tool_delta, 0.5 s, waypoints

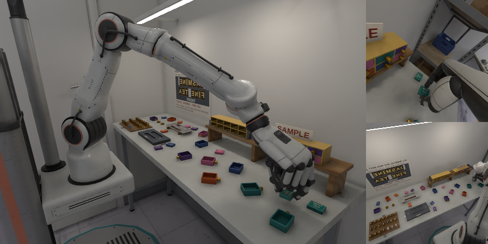R 281 356 505, 6 100 3, 67 -2 -74, 13, tips 21 43 176, 22 92 177, 9 63 90, -15 61 80, -31 59 73. Base. Camera 405, -1 28 96, 100 4 0

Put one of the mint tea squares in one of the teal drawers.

R403522490500500497487t500506499i501494500m500500501r500500500l501500500 B500500500
